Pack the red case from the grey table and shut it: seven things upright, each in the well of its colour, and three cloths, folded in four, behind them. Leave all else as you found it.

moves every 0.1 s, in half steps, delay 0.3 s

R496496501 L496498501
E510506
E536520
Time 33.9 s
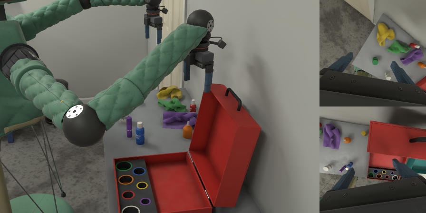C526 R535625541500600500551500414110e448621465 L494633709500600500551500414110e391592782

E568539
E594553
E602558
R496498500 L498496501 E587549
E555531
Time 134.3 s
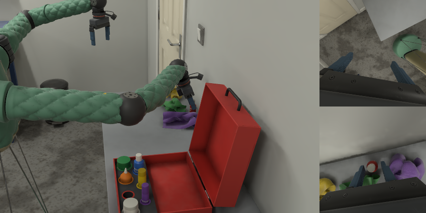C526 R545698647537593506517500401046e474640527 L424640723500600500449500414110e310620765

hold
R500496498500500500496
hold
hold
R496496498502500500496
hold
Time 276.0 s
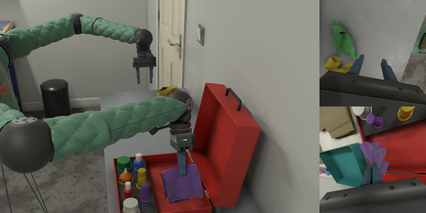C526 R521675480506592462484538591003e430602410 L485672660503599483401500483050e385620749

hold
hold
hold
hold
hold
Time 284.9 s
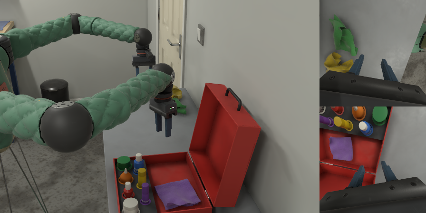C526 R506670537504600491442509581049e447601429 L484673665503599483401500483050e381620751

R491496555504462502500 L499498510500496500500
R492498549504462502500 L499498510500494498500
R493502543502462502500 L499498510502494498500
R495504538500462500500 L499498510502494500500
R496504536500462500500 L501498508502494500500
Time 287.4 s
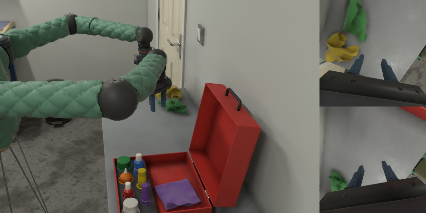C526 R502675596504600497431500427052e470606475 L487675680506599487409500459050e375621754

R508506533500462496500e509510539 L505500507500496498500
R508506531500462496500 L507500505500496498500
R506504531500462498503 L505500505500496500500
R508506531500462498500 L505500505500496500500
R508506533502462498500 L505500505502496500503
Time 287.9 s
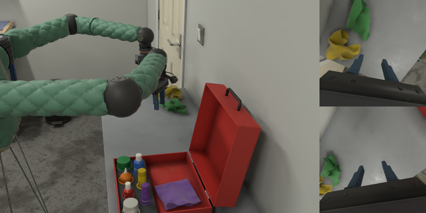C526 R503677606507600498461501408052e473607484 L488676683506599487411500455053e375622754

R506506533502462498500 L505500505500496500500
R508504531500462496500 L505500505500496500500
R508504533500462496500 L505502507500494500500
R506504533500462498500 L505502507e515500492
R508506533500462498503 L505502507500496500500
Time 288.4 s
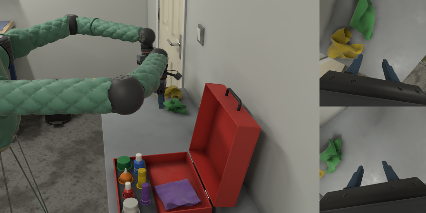C526 R506680615508600501495502400055e474610491 L490677685507599488412500452056e376622753

R506506533500462496500 L505500505500496500500
R508506533502462496500 L505500505500496500500
R508504533502462498500 L505498505500496498503
R506506531500462498500 L505500505502496498500
R506506531500462496500 L505500505502494500500
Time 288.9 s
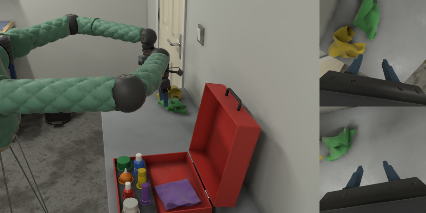C526 R508682624510599504530501405058e475612499 L492679687507599488414499448056e376622753

R508504531500462496500 L505500505
R506504531500464498503 L505500505500496500500
R505504527500470498500 L503500504
R504502521502476498500 L502498502500498500500
R501498512502484498500 L502498500500498500500
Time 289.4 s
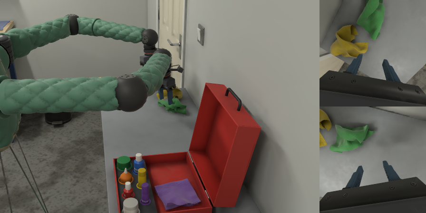C526 R511684634510599508562501421058e476615506 L494679689507599489417500445059e377622753

R501498506500490498500
hold
hold
hold
hold
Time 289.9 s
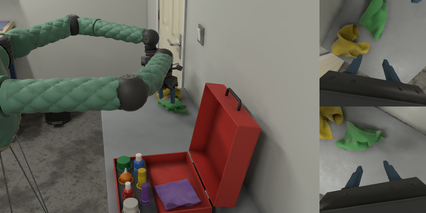C526 R512685639509599510576500435061e476617510 L495680690508599488418500443059e377622753

hold
R499494496
hold
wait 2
R493496491502500498500 L499498496
R486496486506500497500 L501500494
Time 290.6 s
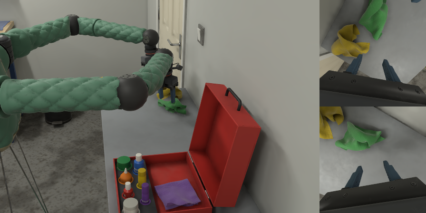C526 R512685639509599510576500435061e476617510 L495680690508599488418500443059e377622753

R477494475509498493500 L503504488502504500500
R468492466513498490500e498504449 L506506485504506500500
R457490453518498484500e495500427 L508510481504508502500
R446488445522498483500 L511514477504508502500
R439488440524498481500 L511516473506508503500e543504479
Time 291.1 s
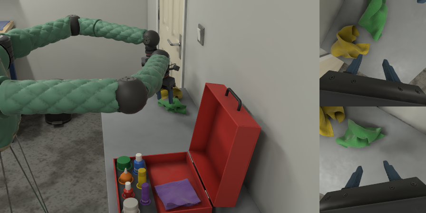C526 R509685635513598515577500436061e476617505 L496681689507599489417500445059e378623752

R439488438526498481500 L511516473506508503500
R443492443526496481500 L511516475504510502500
R444494445526496481503 L511518475504510502500
R448494451525498479500 L511518479506508503500
R451496454527498479505 L511518479506508503500
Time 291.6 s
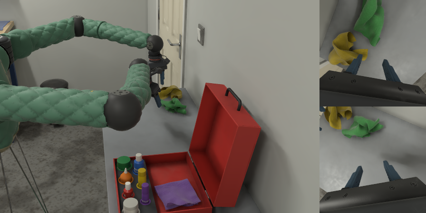C526 R495682621529589536578500437061e472617479 L499686683504600493413500451059e385623749

R453498456526496481500 L509516477506508501500
R455498456526496481503 L507516477504508500497
R457496456526498481500 L507516477504508502500
R457498456526498481500 L509520479504506502500
R464498463522498483500 L508530483504506500500
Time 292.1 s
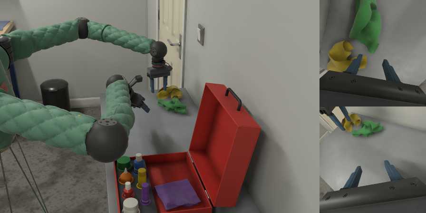C526 R482682609542572556580500439069e464627455 L502691677502600497409500458059e392625745

R473500473518498486500 L504542486504504500500e526518481
R482500484511500491500 L501552494e524518483
R489500491506500497500 L500550498
R495498495 L498536500
R497496496502500498500 L498520498
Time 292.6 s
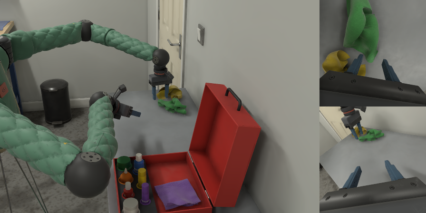C526 R473682600550552569581500441069e454642438 L504700673500600500407500463056e398627741

L498506498
hold
hold
R500498500
hold
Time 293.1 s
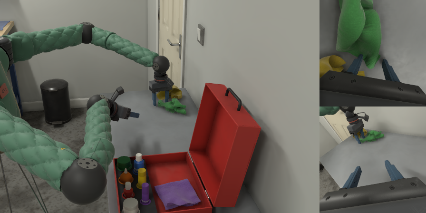C526 R472682599551550570580500441069e452645435 L504707673500600500407500463056e399630740

hold
R498498500
hold
R498498500
hold
hold
L498500498500500502492
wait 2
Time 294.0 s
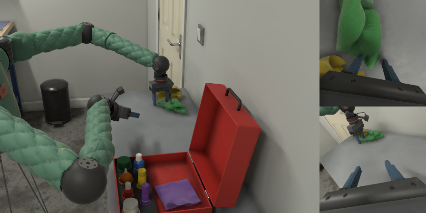C526 R472682599551550570580500441069e452645436 L504707673501600500407501463056e399630740

L496500500
L496500500500502500492
hold
hold
hold
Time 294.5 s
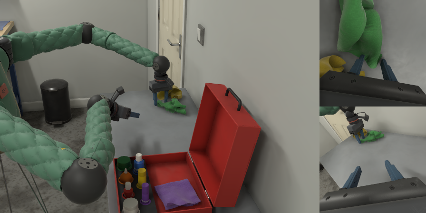C526 R472682599551550570580500441069e452645436 L505707673500600500407500463040e399630740

L496498498500498502492
hold
hold
hold
L498498498500502500492
hold
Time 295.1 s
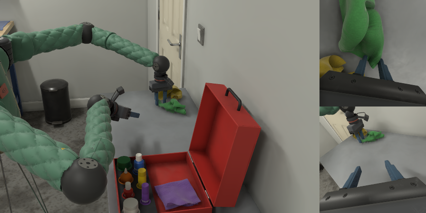C526 R472682599551550570580500441069e452645436 L504707673500600500407500463032e399630740

L496498498500500500500
hold
L498498498500500500492
hold
hold
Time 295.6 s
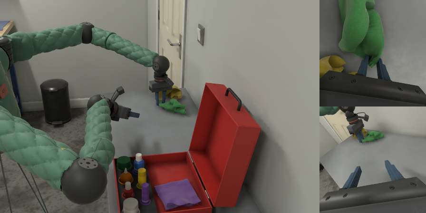C526 R472682599551550570580500441069e452645436 L504707673500600500407500463024e399630740

L498496500
hold
hold
hold
hold
hold
L498498498
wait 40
L498496498500500500493
hold
L498496498500500500493
L498496500500500500497
hold
L498496498500500500506
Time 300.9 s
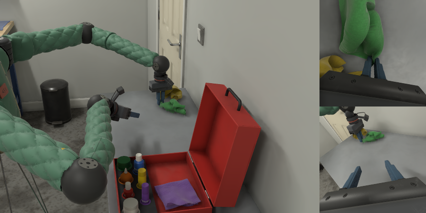C526 R472682599551550570580500441069e452645436 L504707673500600500407500463009e399630740

hold
hold
hold
hold
L498496500500500500495
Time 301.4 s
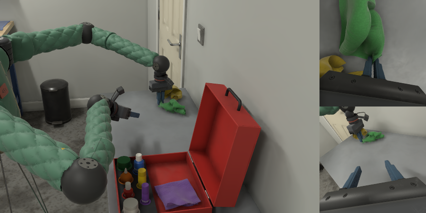C526 R472682599551550570580500441069e452645436 L504707673500600500407500463008e399630740

hold
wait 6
L498492498
L498486496
L497476494
L495468491
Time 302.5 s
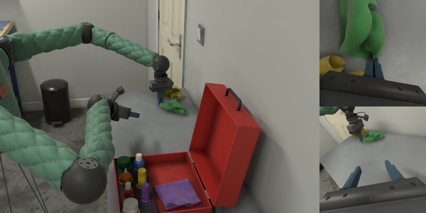C526 R472682599551550570580500441069e452645436 L504707673500600499407500463002e399630740

L495456489
L494446487
L494440485e513478492
L492436483e513476492
L492434481e515480490
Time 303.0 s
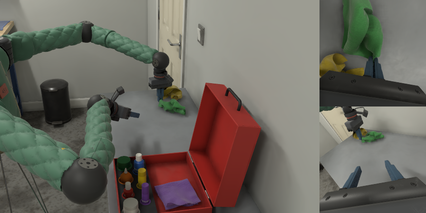C526 R472682599551550570580500441069e452645436 L504701671500600499407500463002e398628741

Re502500502 L491436477e515480490
L489434471
L486430464
L485428460
L485430456
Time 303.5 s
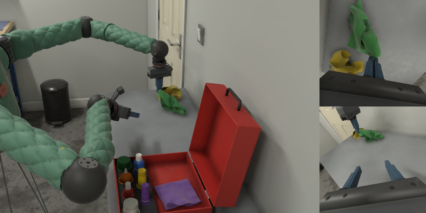C526 R472682599551550570580500441069e452645436 L502685667500600500407500463002e399621740

L485432456e525470479
L485428456
L485430458
R498496500 L485430456
L485432456
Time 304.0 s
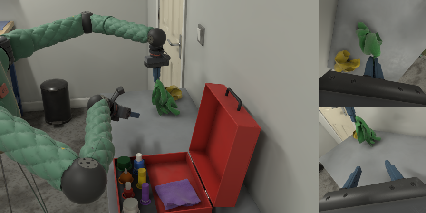C526 R472682599551550570580500441069e452645436 L499668657500600500407500463002e401614738

L485430458
L483430458e523470477
L485430460e523466475
L485432462
L486438466500502500500
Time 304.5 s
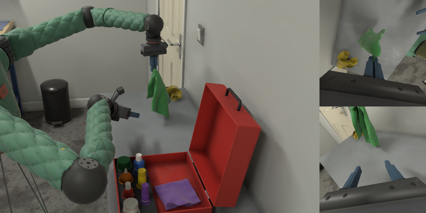C526 R472682599551550570580500441069e452645436 L495650646500600500407500463002e405606734

L486436466
L488436468500502500500
L486438470500502500500e519472474
L486438468e517468474
L485440472500502500500
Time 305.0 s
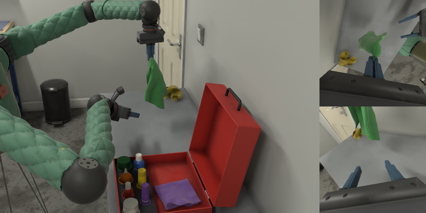C526 R472682599551550570580500441069e452645436 L492633636500600500407500464002e408598729

L487446474
L491456479500502500500
L492466485
L495476491
L495484493
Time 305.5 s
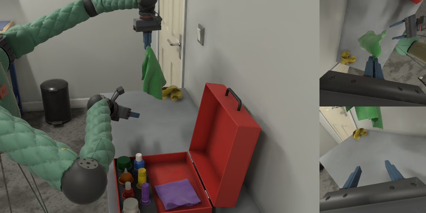C526 R472682599551550570580500441069e452645436 L489618629500600500406500465002e411590724

L496492498
hold
hold
hold
hold
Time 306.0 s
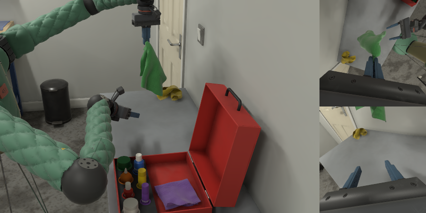C526 R472682599551550570580500441069e452645436 L488613626500600500406500466002e412587722

hold
L496498502
hold
hold
hold
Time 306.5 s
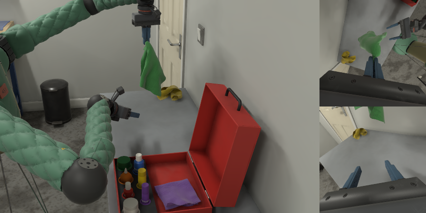C526 R472682599551550570580500441069e452645436 L488613626500600500406500466002e412587722

hold
hold
hold
hold
hold
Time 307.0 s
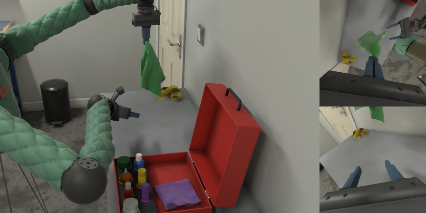C526 R472682599551550570580500441069e452645436 L488613626500600500406500466002e412587723

hold
hold
hold
hold
hold
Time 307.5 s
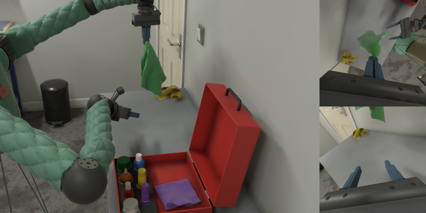C526 R472682599551550570580500441069e452645436 L488613626500600500406500466002e412587723

hold
L498500500
L498506502
L498514502
L498520504
L496528503
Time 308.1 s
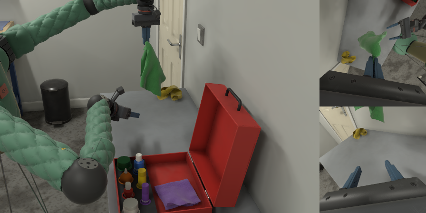C526 R472682599551550570580500441069e452645436 L488613626500600500406500466002e412587723

L495536505e503520504
L495542505e503522504
L497544506e503528506
L497544506e506528503
L498540504
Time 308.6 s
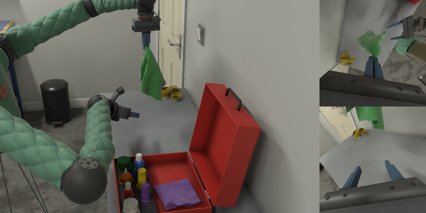C526 R472682599551550570580500441069e452645436 L488620627500600500406500466002e411591724

L496532503
L496522502
L498514502
L498508502
hold
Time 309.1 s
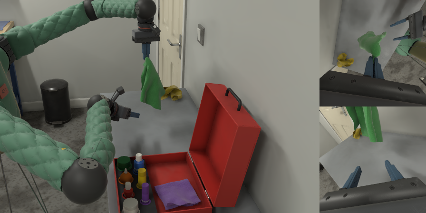C526 R472682599551550570580500441069e452645436 L488631628500600500406500466002e411596727

hold
hold
hold
hold
hold
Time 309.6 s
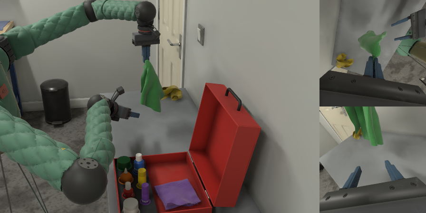C526 R472682599551550570580500441069e452645436 L488634629500600500406500466002e410597727

hold
hold
hold
hold
hold
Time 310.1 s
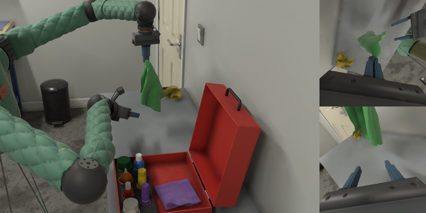C526 R472682599551550570580500441069e452645436 L488634629500600500406500466002e410597727

hold
hold
hold
L498498500500504500500
L498496500500506500500
L498496502500510500500
